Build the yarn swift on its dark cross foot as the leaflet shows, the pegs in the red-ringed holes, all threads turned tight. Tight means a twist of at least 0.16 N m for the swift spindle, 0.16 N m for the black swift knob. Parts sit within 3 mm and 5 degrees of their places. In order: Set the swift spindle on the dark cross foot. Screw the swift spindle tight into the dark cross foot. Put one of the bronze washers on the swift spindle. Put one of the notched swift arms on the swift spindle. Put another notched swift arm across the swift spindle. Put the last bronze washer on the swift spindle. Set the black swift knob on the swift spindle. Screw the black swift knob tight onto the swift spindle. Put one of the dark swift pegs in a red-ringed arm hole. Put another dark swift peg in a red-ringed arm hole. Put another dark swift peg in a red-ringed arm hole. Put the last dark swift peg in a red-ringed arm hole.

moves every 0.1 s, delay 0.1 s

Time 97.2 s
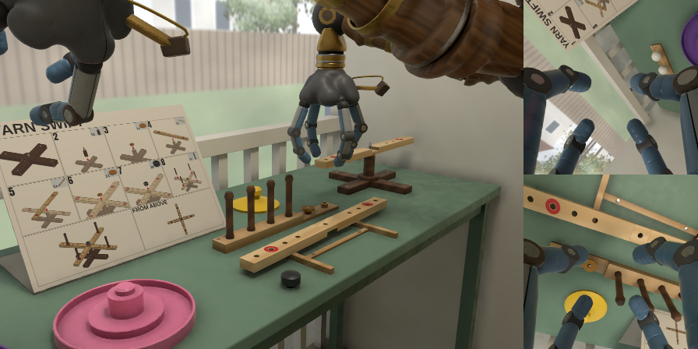C515 R534554494499600500409500458077t500451679i549500679m500548679r452500679e629505454 L434506378436558551554581475070t500545679i545500679m500455679r455500679e573500370

R493499484500481500500e496499501
R493499484499482500500e496500501
R493500483499482500500
R493500483500482500500
R493499484500482500500
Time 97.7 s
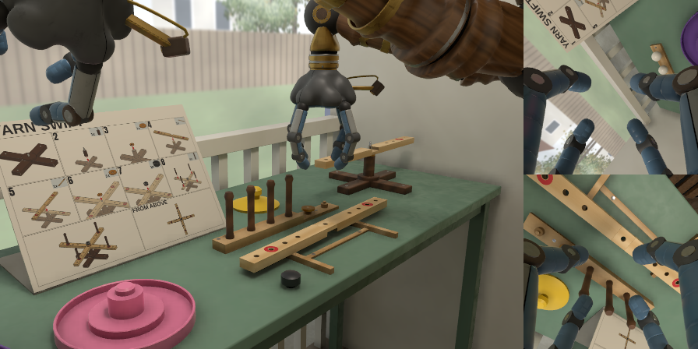C515 R530554486500600500430500429077t500451679i549500679m500548679r452500679e627505455 L434506378436558551554581475070t500545679i545500679m500455679r455500679e573500370

R493499484500481500500
R492500483500481500500
R492500483500482500500
R493500483500482500500
R493501484500481501500
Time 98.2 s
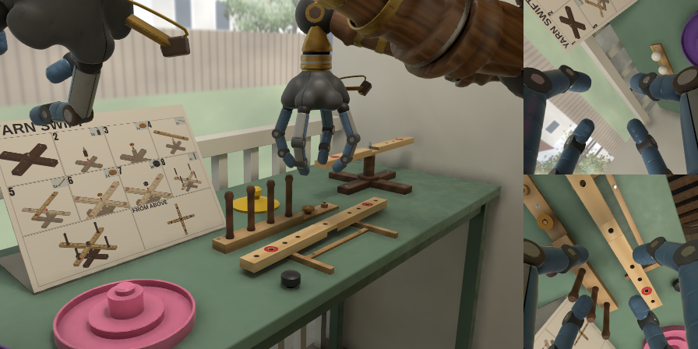C515 R525554477500600500459500409077t500451679i549500679m500548679r452500679e624505454 L434506378436558551554581475070t500545679i545500679m500455679r455500679e573500370

R493503484500481501500
R493506484500482500500
R493512483500482500500
R493519484500482500500
R494530487500485500500
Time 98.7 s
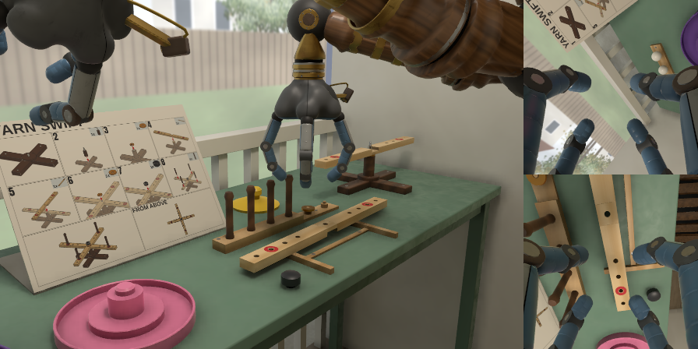C515 R521560468500600500494500400077t500451679i549500679m500548679r452500679e622505453 L434506378436558551554581475070t500545679i545500679m500455679r455500679e573500370

R496538490500489501500e501499505
R499533494500494501500
R500523498
R501512500500500501500
hold
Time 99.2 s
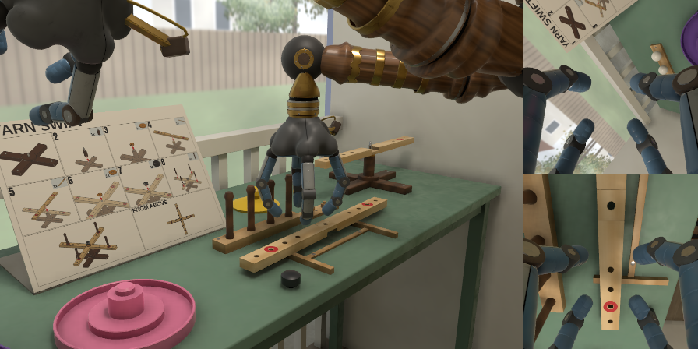C515 R519575466500600500505500400077t500451679i549500679m500548679r452500679e623505454 L434507378436558551554581475070t500545679i545500679m500455679r455500679e573500370

hold
hold
R502508500
R503517501
R503522501500501500500
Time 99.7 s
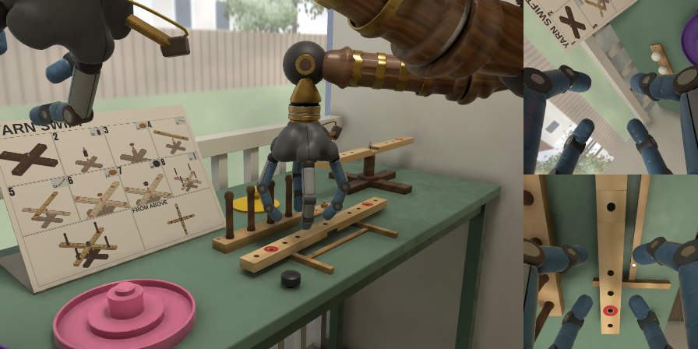C515 R520579466500600500505500400077t500451679i549500679m500548679r452500679e623505455 L434507378436558551554581475070t500545679i545500679m500455679r455500679e573500370

R502524501
R501520500
R501514500
R501507500
hold
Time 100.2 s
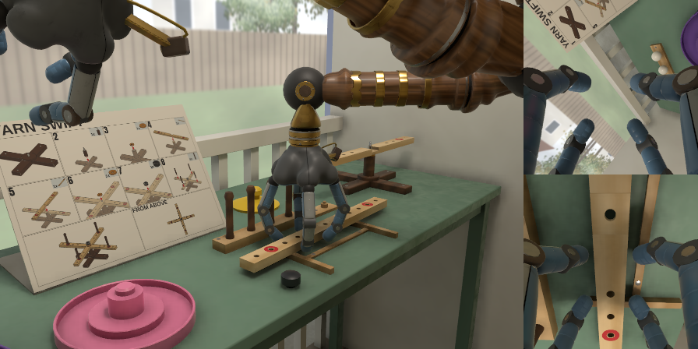C515 R520588466500600500504500400077t500451679i549500679m500548679r452500679e623505454 L434507378436558551554581475070t500545679i545500679m500455679r455500679e573500370

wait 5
R501500500
hold
hold
hold
Rt500505500i495500500m500495500r505500500
hold
Rt500505500m500495500r505500500
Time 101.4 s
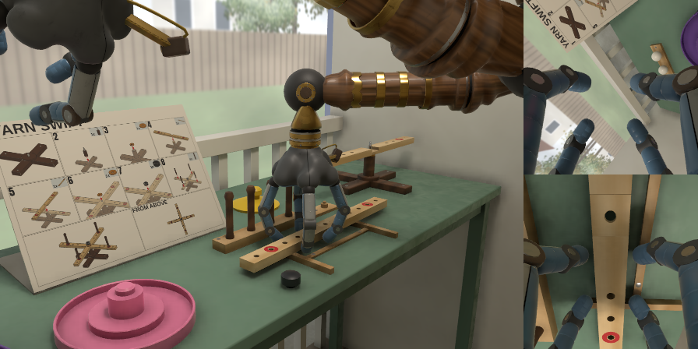C515 R520588466500600500504500400073t500454679i546500679m500546679r454500679e623505454 L434506378436558551554581475070t500545679i545500679m500455679r455500679e573500370

Rt500505500i495500500m500495500r505500500
Rt500504500m500495500r505500500
Rt500504500i495500500m500495500r505500500
Rt500504500i495500500m500495500r505500500
Rt500504500i495500500m500495500r505500500
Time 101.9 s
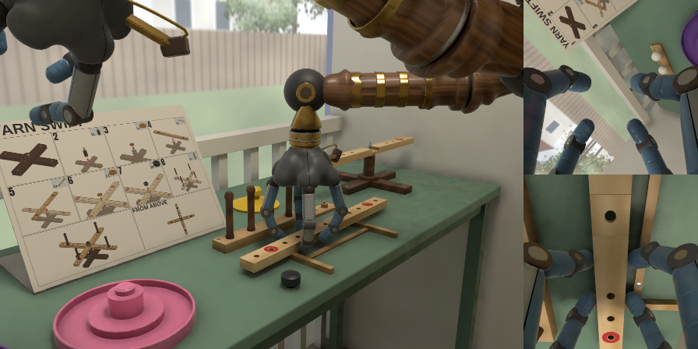C515 R520588466500600500504500400058t500461679i540500679m500539679r461500679e623505454 L434506378436558551554581475070t500545679i545500679m500455679r455500679e573500370

Rt500501500i495500500m501500500r501500500
Rt500502499i497500498m500496498r505500498
Rt500506497i491500496m499490495r511500495
Rt500511496i486500494m499484494r516501493
R501493499t500511496i486499494m499484494r515502494
R501482499i487497495m497486495
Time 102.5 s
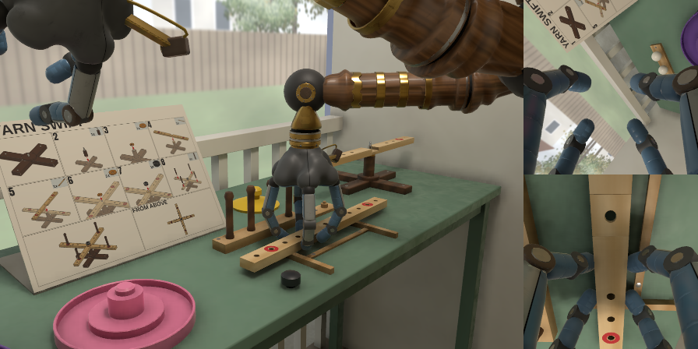C515 R520588466500600500504500400050t500465678i534502677m502534677r467498677e623505454 L434507378436558551554581475070t500545679i545500679m500455679r455500679e573500370

R501468500i488495495r511504495
R501456500i488494495m494489495r510506496e500500503
R501449502i488493495r510507496e498500502
R503447506500502499500
R506450514500506499500i488492495m493489496r510508496
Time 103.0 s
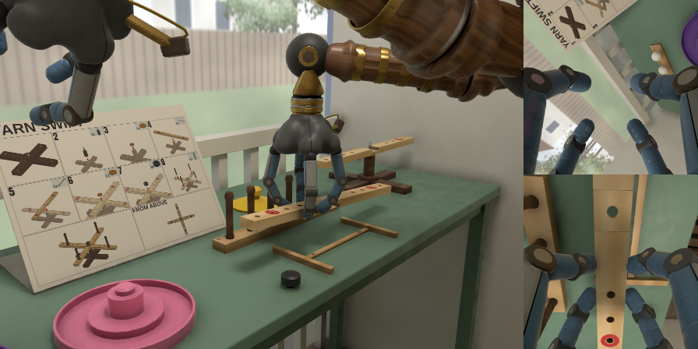C515 R521567467499600500504500400048t500465678i534503677m503533677r468497677e624505456 L434506378436558551554581475070t500545679i545500679m500455679r455500679e573500370

R509457525501510499500
R513468536501513499500i488491495r510509496
R516480545500516499500
R518489549500517499500i488490495m492489496r510510496
R518495550500518499500
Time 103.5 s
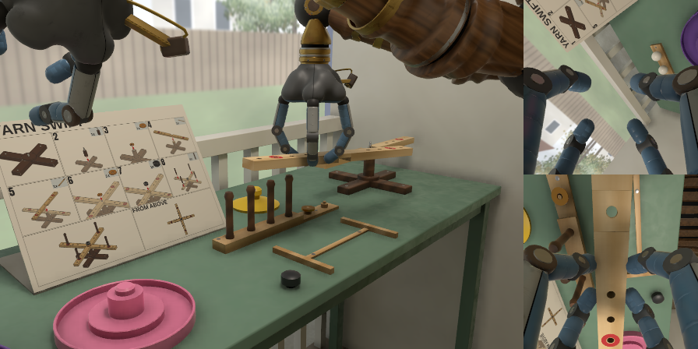C515 R527549485499600500480499402048t500465678i534502678m503533677r468497677e623505454 L434506378436558551554581475070t500545679i545500679m500455679r455500679e573500370

R518499550501518500500i488489494m491489495r510511496
R518500550501518499500
R518499550501518499500
R517498549501518499500
R517498548502518499500m489489495e454497482
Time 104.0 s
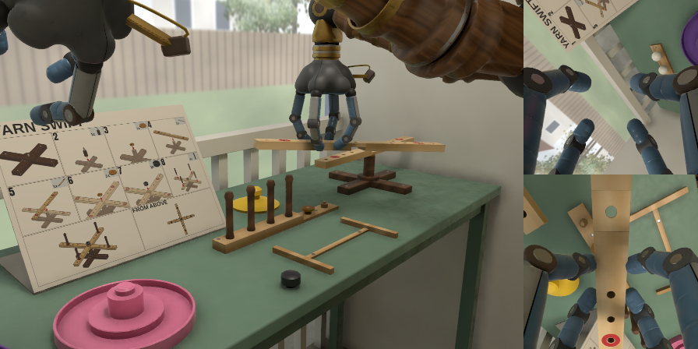C515 R537549513499600498449498414048t500465678i534502677m503533677r468497677e611505448 L434506378436558551554581475070t500545679i545500679m500455679r455500679e573500370

R517499547502517499500e448493484
R517499545502517499500e447490493
R516498545502517499500e450488503
R516498546502517499500e454486513
R517499547502517499500e458485520
